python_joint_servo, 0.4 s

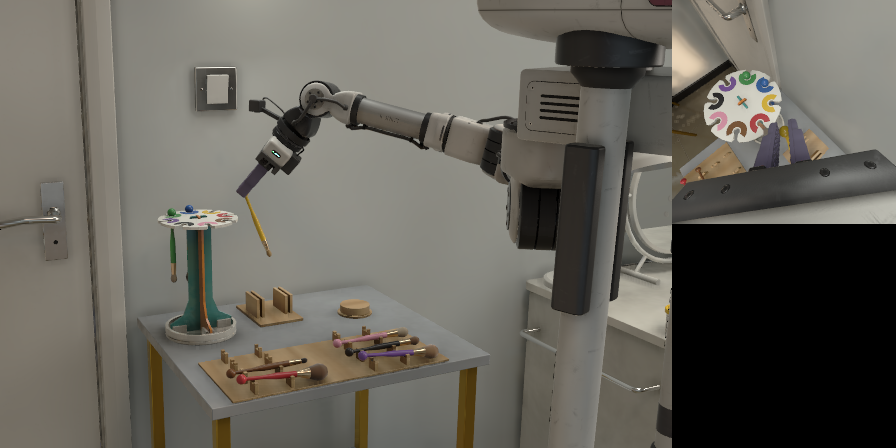R joints 56 91 -78 79 -85 62 -18, 932 -99 1068, 55 34 -76, 61 -79 9, 13. Torso joints 671. Camera -276 965 1377, 66 -72 -23, -74 -68 1
arm.servo_j([0.978, 1.587, -1.363, 1.375, -1.478, 1.079, -0.318])
arm.gripper.move(0.013)
torso.move(0.671)

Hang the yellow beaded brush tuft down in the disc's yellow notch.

arm.servo_j([0.959, 1.440, -1.344, 1.353, -1.557, 0.802, -0.264])
arm.gripper.move(0.000)
